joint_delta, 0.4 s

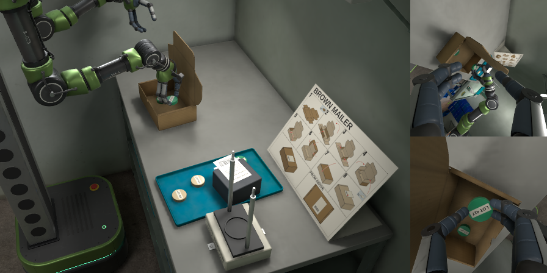R joints -10 -3 101 12 -57 152, 520 -138 910, 10 -8 -99, -84 -55 -4, 37, tips 0 -26 144, 12 28 147, -12 29 146. L joints 24 -3 107 85 -76 123, 526 181 1075, 31 -72 -62, 60 -36 71, 60, tips 0 39 145, 12 -38 146, -12 -38 147. Torso joints 751. Base. Camera 175 -1364 1814, 28 70 -66, 93 -37 0

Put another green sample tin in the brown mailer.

R394530405424583617485t500519494i500482494m500481494 L500500500500500500501t500500500i500499500m500499500 B500500500
